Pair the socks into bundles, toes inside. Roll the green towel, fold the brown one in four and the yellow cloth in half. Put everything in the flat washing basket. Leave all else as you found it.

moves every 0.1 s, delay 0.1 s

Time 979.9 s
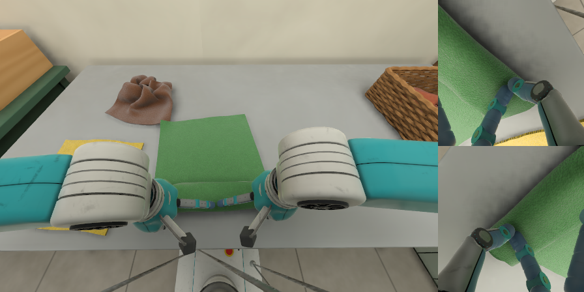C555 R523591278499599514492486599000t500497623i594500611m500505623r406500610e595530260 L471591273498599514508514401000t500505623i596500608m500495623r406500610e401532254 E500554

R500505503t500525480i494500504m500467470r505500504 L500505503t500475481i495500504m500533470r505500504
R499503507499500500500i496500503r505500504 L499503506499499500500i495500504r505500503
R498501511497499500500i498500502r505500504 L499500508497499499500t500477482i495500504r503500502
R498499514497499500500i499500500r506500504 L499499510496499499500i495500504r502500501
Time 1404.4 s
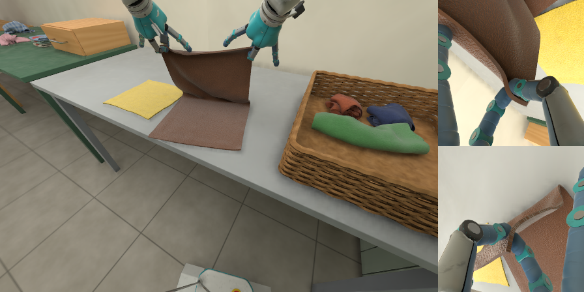C546 R520536377484575565473559424000t500492620i583500619m500502617r425500622e568489282 L457536391513579560483562423000t500506620i576500622m500495620r416500618e401475310 E513546

R497517485500501497500 L497517485e494507497
R497517484500501497500 L496518484
R497516483500501497500 L496515485
R497515483499501497500 L496516483
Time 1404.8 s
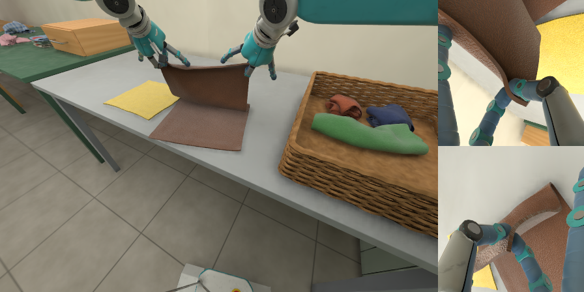C546 R519545371488575565474561425000t500492620i583500619m500502617r425500622e570494280 L456545385513579560483562423000t500506620i576500622m500495620r416500618e397478308 E513546

R497515483499501496500 L497515483
R497514483500501496500 L497515484
R497514483500501497500 L496514485
R497512484500501498500 L496512485501500500500
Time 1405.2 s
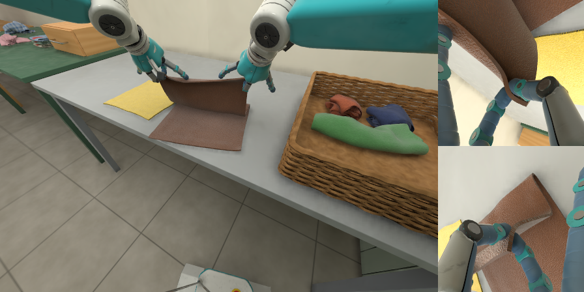C546 R517552364493576564476561425000t500492620i583500619m500502617r425500622e571499278 L455552378513579560483562423000t500506620i576500622m500495620r416500618e394482305 E513546

R497511485500501497500 L496511485
R497511486500501497500 L496511485501500500500
R496510486500501498500 L496511486
R497510485500501498500 L497510486501500500500
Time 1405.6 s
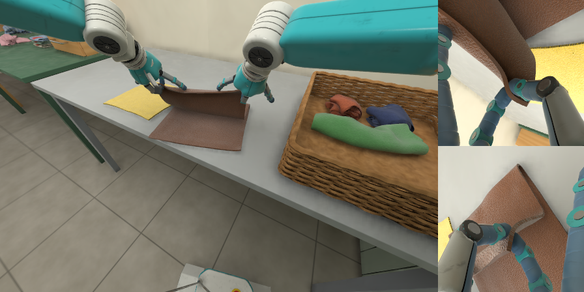C546 R516557358497577564477562425000t500492620i583500619m500502617r425500622e571502277 L453557372513578561483562424000t500506620i576500622m500495620r416500618e391486303 E513546

R497509485500501497500 L497509486
R497509486500501497500 L496510486501500500500
R497509486500501498500 L496509486e496506496
R498509486500501498500 L496509486e495504496
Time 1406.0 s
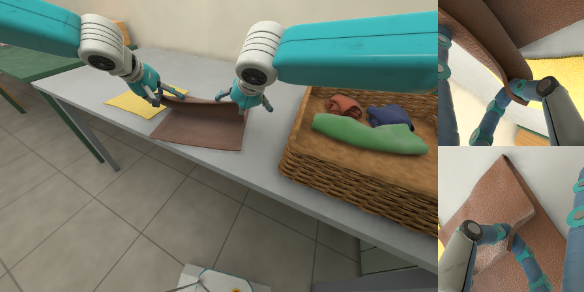C546 R515562352501577564478563425000t500492620i583500619m500502617r425500622e571505275 L452562366513577562483564425000t500506620i576500622m500495620r416500618e388489300 E513546

R497508486500501497500 L497508487501500500500e495506495
R497508487500501497500 L497509487e495507494
R497508487500501498500 L496509487501500500500
R497508487500501498500 L497508488
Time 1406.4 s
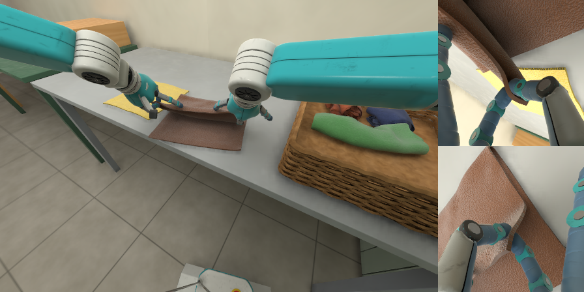C546 R514566347505577564479564426000t500492620i583500619m500502617r425500622e570508273 L450566361513577563483564425000t500506620i576500622m500495620r416500618e386491298 E513546

R497508488500500498500 L497508488
R498507489500500498500 L497507488
R498507488500501498500 L497507488
R497507488500501498500 L497507489
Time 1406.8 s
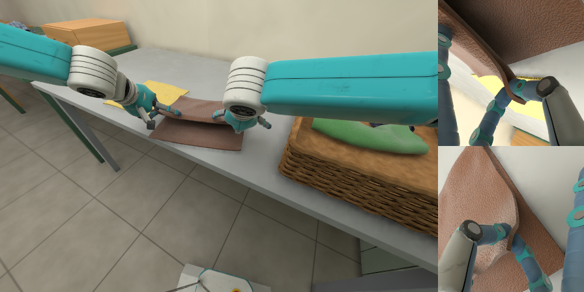C546 R513570342507576564481564426000t500492620i583500619m500502617r425500622e569511272 L449570356513576563483565425000t500506620i576500622m500495620r416500618e384494296 E513546

R497507489499501498500 L497507489
R498507489 L498507489
R498506489500500498500 L498507489
R498506490500500498500 L498506490
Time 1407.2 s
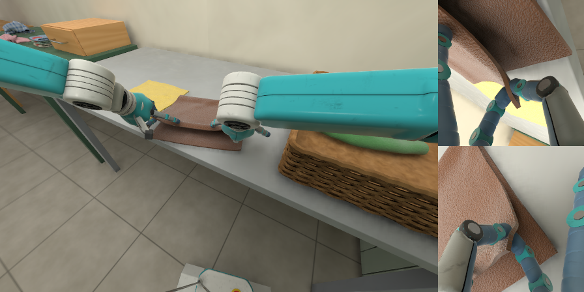C546 R512573338509577563481564425000t500492620i583500619m500502617r425500622e568512271 L449573352513576563483564425000t500506620i576500622m500495620r416500618e384496294 E513546

R498505491500501498500 L497505491
R499503494 L498503494
hold
L500499499
